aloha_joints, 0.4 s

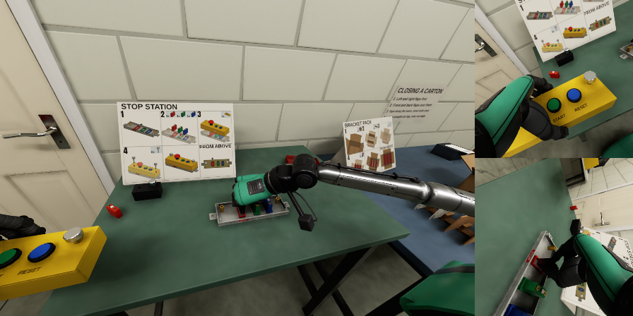R joints 73 82 -72 132 81 -41 -42, 453 -186 926, 50 -8 -86, 15 99 0, 0, tips 15 37 124, 16 59 126, 7 44 65, -10 41 57, -22 41 52. L joints 98 100 -78 141 92 -57 39, 383 233 1012, -6 -30 -95, -99 16 1, 68, tips 15 -4 124, 21 -88 125, 4 -88 125, -12 -87 122, -29 -87 108. Torso joints 226. Base. Camera 152 -33 1298, 78 -33 -53, -36 -93 5
[1.707, 1.753, -1.365, 2.456, 1.604, -1.000, 0.684, 0.71, 0.015, -0.004, 0.124, 0.021, -0.088, 0.125, 0.004, -0.088, 0.125, -0.012, -0.087, 0.122, -0.029, -0.087, 0.108, 1.274, 1.429, -1.249, 2.300, 1.413, -0.717, -0.726, 0.00, 0.015, 0.037, 0.124, 0.016, 0.059, 0.126, 0.007, 0.044, 0.065, -0.010, 0.041, 0.057, -0.022, 0.041, 0.052, 0.226, 0.000, 0.000, 0.000]

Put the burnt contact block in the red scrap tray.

[1.708, 1.752, -1.363, 2.457, 1.606, -1.002, 0.686, 0.56, 0.016, -0.042, 0.118, 0.021, -0.067, 0.123, 0.004, -0.079, 0.125, -0.012, -0.082, 0.122, -0.029, -0.087, 0.108, 1.345, 1.462, -1.160, 2.282, 1.563, -0.821, -0.761, 0.00, 0.020, 0.075, 0.103, 0.024, 0.020, 0.101, 0.007, 0.045, 0.064, -0.010, 0.042, 0.056, -0.022, 0.042, 0.050, 0.226, 0.000, 0.000, 0.000]
